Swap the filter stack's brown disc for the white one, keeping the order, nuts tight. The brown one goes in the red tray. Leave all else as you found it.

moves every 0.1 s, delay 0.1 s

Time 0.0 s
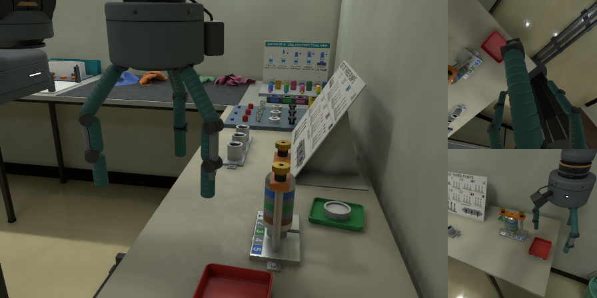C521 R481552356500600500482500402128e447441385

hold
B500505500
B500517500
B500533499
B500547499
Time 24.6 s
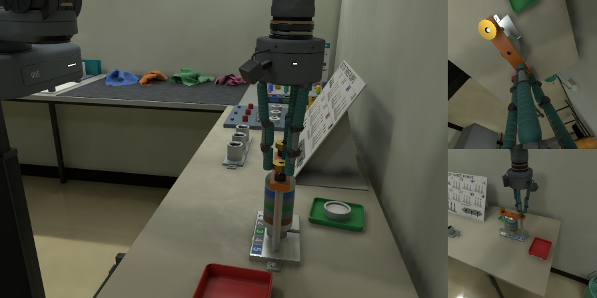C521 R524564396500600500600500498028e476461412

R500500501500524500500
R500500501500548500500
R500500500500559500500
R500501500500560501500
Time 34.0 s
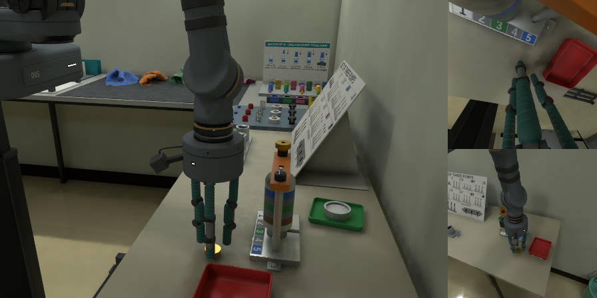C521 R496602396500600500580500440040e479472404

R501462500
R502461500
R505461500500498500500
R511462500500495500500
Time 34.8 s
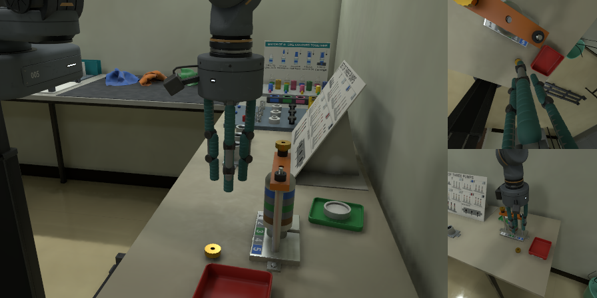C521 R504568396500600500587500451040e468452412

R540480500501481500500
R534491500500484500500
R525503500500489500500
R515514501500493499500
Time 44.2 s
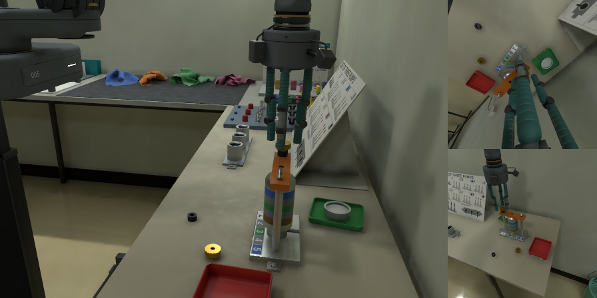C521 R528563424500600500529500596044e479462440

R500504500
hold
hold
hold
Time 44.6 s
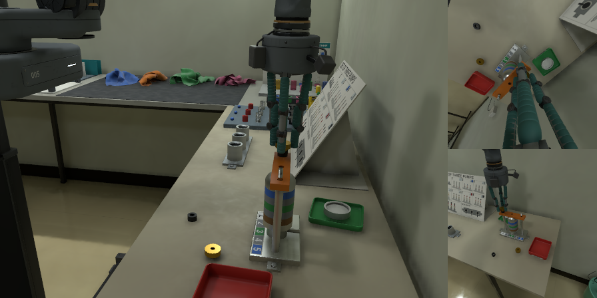C521 R529564424500600500529500596029e480463439

hold
hold
hold
hold
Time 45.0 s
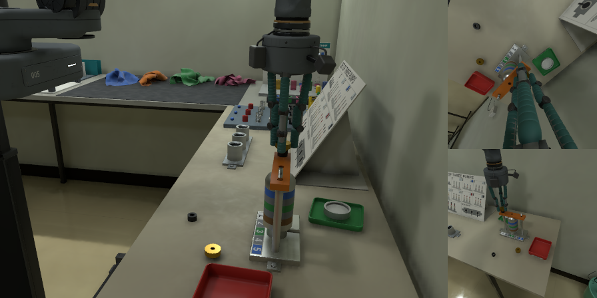C521 R529564424500600500529500596028e480463439

hold
R500500500500475500500
R500500500500451500500
R500500500500440500500
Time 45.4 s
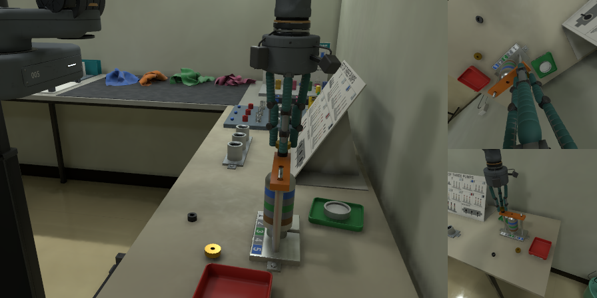C521 R529564424500600500505500600028e480463439

R500500500500440500500
R500500500500440500500
R500499500500440500500
R500499500500439500500
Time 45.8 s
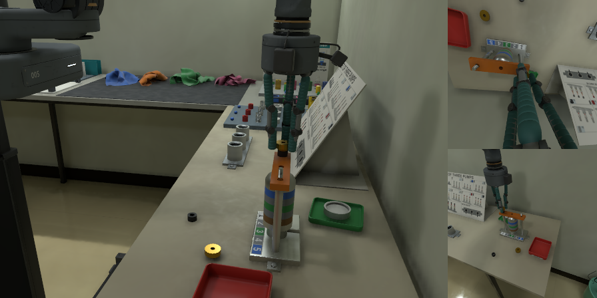C521 R529564424500600500425500567028e480461437

R500499500500439500500
R500499500500440500500
R500499500500440500500
R500499500500439500500
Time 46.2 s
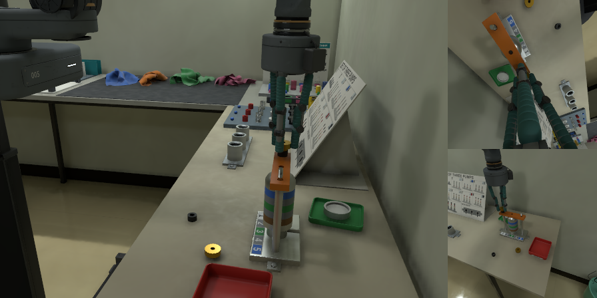C521 R529564424500600500401500484028e480460435

R500499500500439500500
R500499500501440500500
R500499500501440500500
R500499500500440500500
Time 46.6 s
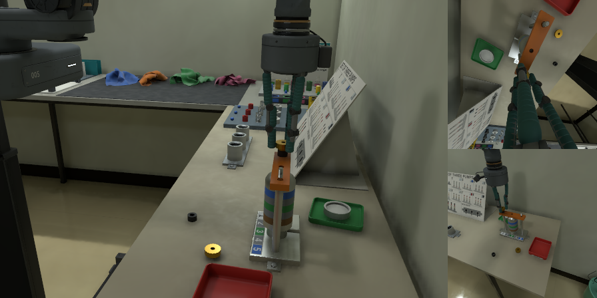C521 R529564424500600500451500413028e480459433

R500499500500440500500
R500499500500440501500
R500499500500439501500
R500499500500439500500
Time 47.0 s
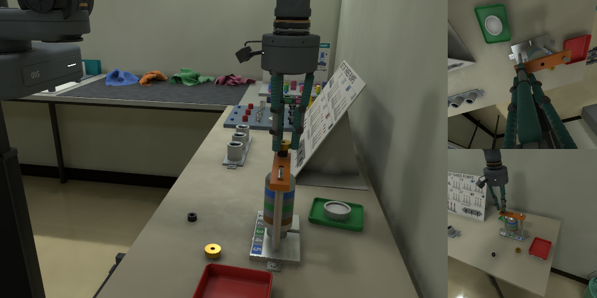C521 R529564424500600500537500407028e480459431

R500499500500440500500
R500499500500440500500
R500499500500439500500
R500499500500439501500
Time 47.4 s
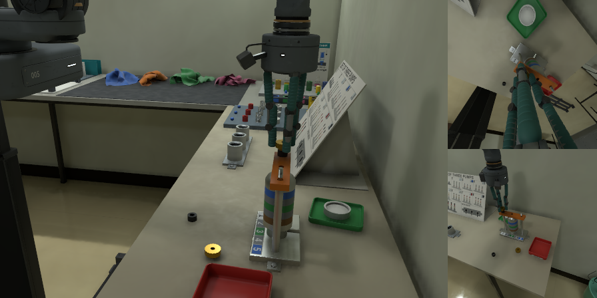C521 R529564424500600500596500471028e479460430

R500499500500444501510
R500499500500466500508
R500500500500493500500
R499500499500524500500
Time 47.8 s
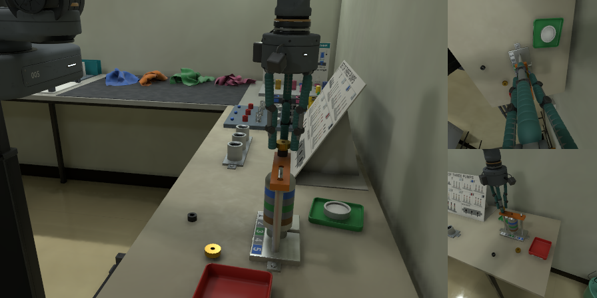C521 R529564424500600499594500534036e479460429

R500500500500548500500
R500500500500559500500
R500500501500560500500
R500500500500560500500
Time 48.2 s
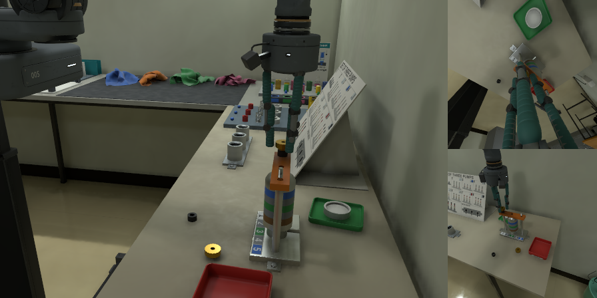C521 R529564424500600500594500466036e479460429

R500500500500560500500
R500501500500561500500
R499500500500561500500
R499500500500560500500
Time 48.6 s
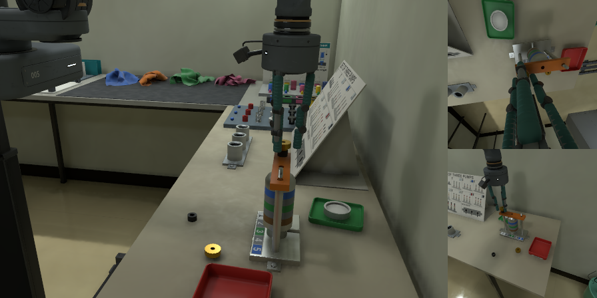C521 R529564424500600500532500405036e480459431

R500500500499560500500
R501500500499560500500
R501500500500560500500
R500500500500560500500
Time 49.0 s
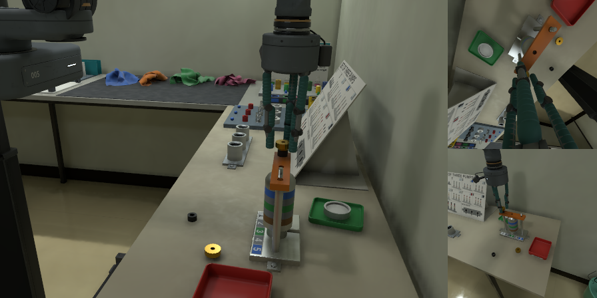C521 R529564424500600500447500415036e480459433

R499500500500561500500
R500500500499561500500
R500500500499560500500
R500500501500560500500
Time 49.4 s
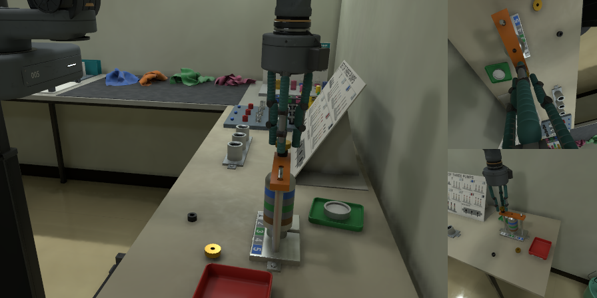C521 R529564424500600500401500489036e480460434

R500500500500560500500
R500500500499560500500
R500500500499560500500
R500500501500560500500
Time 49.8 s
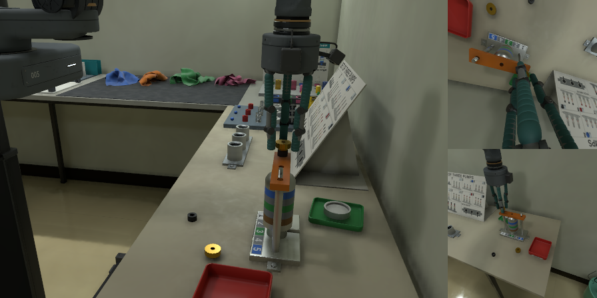C521 R529564424500600500429500570036e480461437

R500500500500560500500
R500500500499560500500
R500500500499556501484
R500500500500535500500
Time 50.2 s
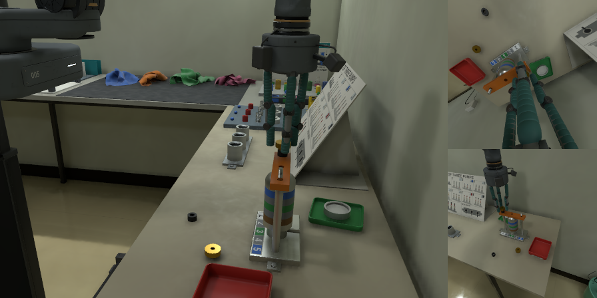C521 R528564424500600500510500600036e480462439

R500500499500508500500
R500500500500476500500
R500500500500452500500
R500500500500441500500
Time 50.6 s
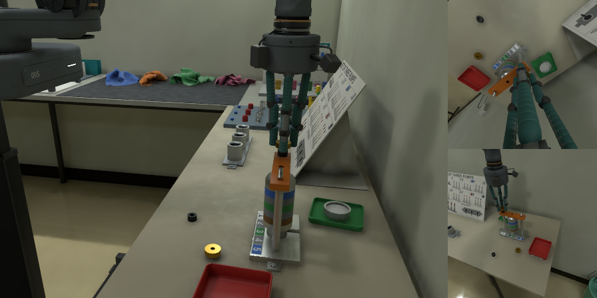C521 R529564424500600500505500600028e480462439

R500500500500439500500
R500500500500439500490
R500500500500440500500
R500500500500440500500
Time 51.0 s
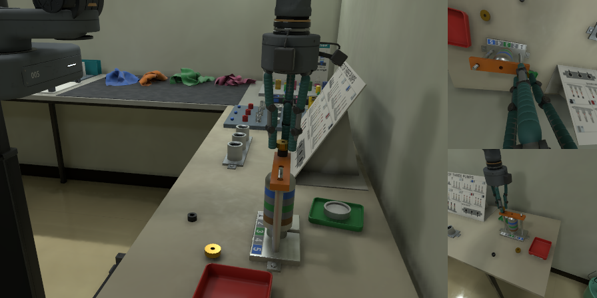C521 R529564424500600500425500566028e480461437

R500500500500439500500
R500500500501439500500
R500500500501440500500
R500500500500440500500
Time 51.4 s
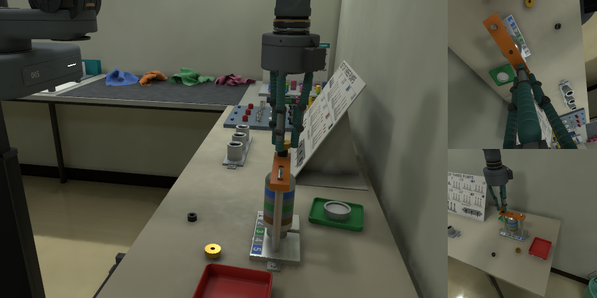C521 R529564424500600500401500483028e480460435

R500500500500440501500
R500500500500440501500
R500500500500439500500
R500500500501439500500
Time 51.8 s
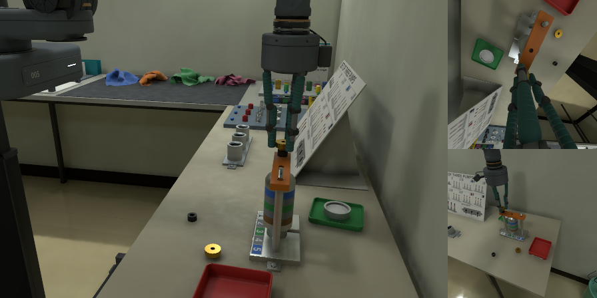C521 R529564424500600499451500413028e480459433

R500500500501440501500
R500500500500440501500
R500500500500440500500
R500500500500440500500
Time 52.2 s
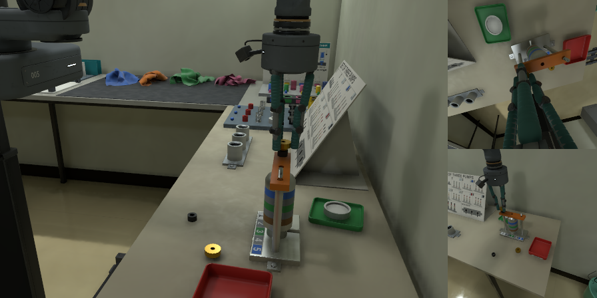C521 R529564424500600500537500407028e480459431

R500500500500439500500
R500500500500439500500
R500500500500440500500
R500500500500440501500
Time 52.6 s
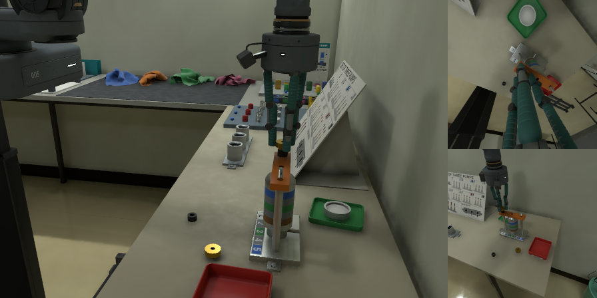C521 R529564424500600500596500471028e479460429

R500500500500444501510
R500500500500465500508
hold
hold
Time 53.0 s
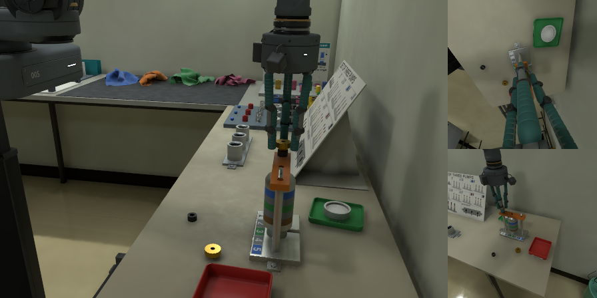C521 R529564424500600500594500533033e479460428

hold
hold
hold
hold
R500500500500525500500
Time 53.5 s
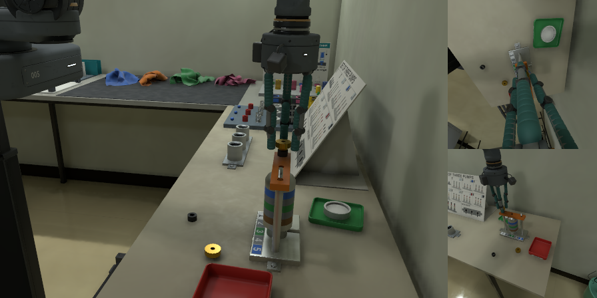C521 R529564424500600500594500534036e479460428

R500500500500550500500
R500500501500560500500
R500500500500560500500
R500500500500561500500
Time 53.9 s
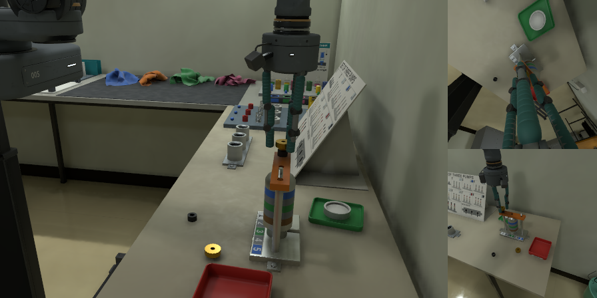C521 R529564424500600500597500477036e479460429

R500500500500561500500
R500500500500560500500
R500500500500560500500
R500500500500560500500
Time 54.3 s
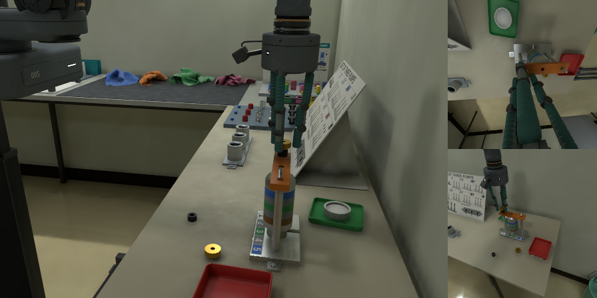C521 R529564424500600500543500410036e480459431

R500500500499560500500
R500500500499560500500
R500500500500561500500
R500500500500561500500
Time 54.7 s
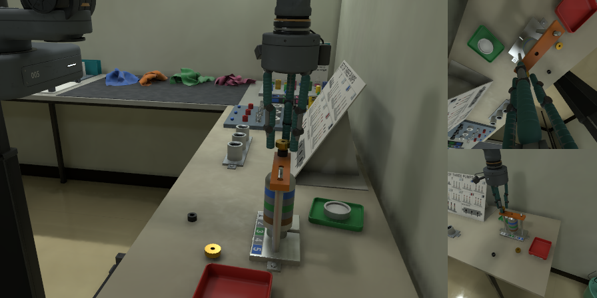C521 R529564424500600500457500410036e480459433

R500500500500560500500
R500500500500560500500
R500500500499560500500
R500500500499560500500
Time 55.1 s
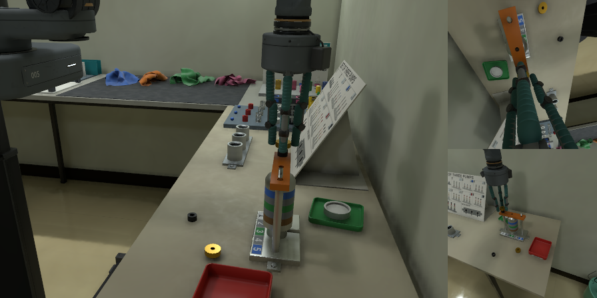C521 R529564424500600500403500478036e480459434

R500500500500560500500
R500500500500560500500
R500500500499560500500e500505509
R500500500499561500500
